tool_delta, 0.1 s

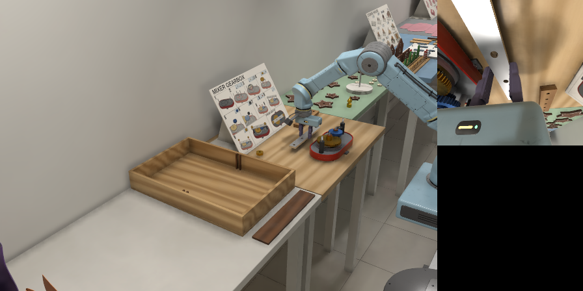R 322 815 1676, 1 100 0, -80 1 60, 29. Base. Camera 1702, -2 46 89, 100 4 0

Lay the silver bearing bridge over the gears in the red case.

R500490452500500501490 B500500500
